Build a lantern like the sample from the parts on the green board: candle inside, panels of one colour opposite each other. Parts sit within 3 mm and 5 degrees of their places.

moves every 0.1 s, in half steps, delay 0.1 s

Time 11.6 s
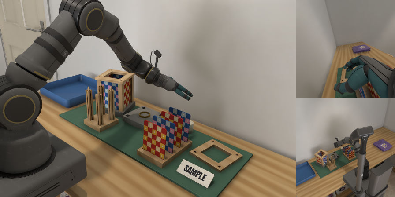C524 R536593474576557531537500407048t513511605i518571606m504572605e461521425

R528536539500550500500
R526540537500548500500
R519546525500536500500
R511546515
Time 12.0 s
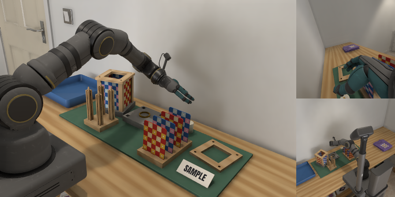C524 R540598479581558511514500401054t512507605i518573606m504573605e466539437

R505534505500508498500
hold
hold
R502502500
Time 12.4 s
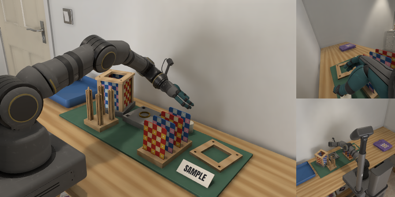C524 R541604481582558504505500400054t512506604i518573606m504573605e466550441

hold
hold
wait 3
R500514498
R502530499
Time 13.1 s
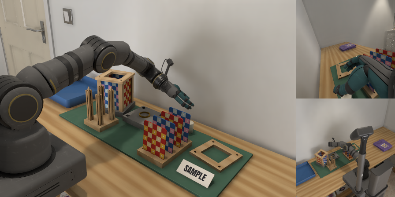C524 R542604481582557504505500400054t512506604i518573606m504573605e466551442

R502544499
R504550501
R504550499
R502548499
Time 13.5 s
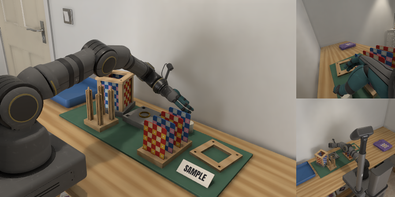C524 R542610481582557504505500400054t512506604i518573606m504573605e466554442

R502544499
R502542499
R502542499
R502542500t500503500i500498500m500497500
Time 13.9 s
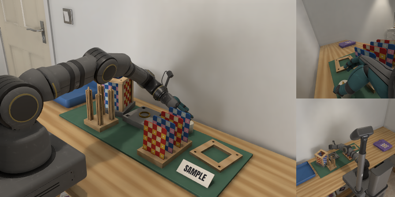C524 R542617481582557504505500400054t512506604i518573606m504573605e466560443

R502542500t500505500i500496500m500495500
R502542500
R502540499t500505500i500496500m500495500
R502538499t500504500i500496500m500495500
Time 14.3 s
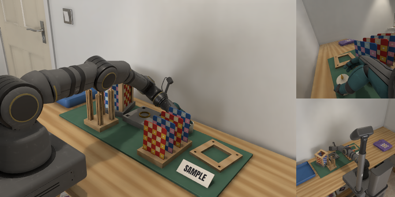C524 R543624481582557504505500400047t512510605i518570606m504569605e466567444

R502526499t500504500i500495500m500495500
Rt500504500i500495500m500495500
Rt500504500i500495500m500495500
Rt500504500i500494500m500495500
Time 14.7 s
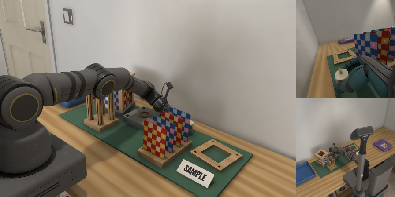C524 R543629481582557504505500400037t513514605i518565606m504563605e465572444

Rt500499500i500494500m500501500
Rt500502500i500498500m500499500
Rt500507499i500497499m500498499
Rt501513498i500495498m500496499
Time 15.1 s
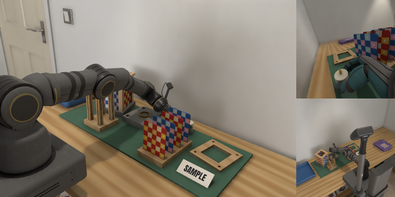C524 R543629481582557504505500400035t513514605i518561606m504562605e465573444

R500498498t501512498i500494498
R500480500i500493499m500496499
R500460502500498500500t500510498
R495450511500490500500
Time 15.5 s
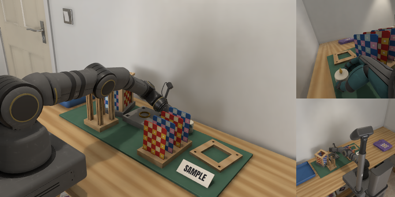C524 R543628481582557504505500400033t513516605i518561605m503561605e465572444

R491452522500478500500
R483462537500466500500t501509499i499494499
R477470546500458500500
R472478549500452500500
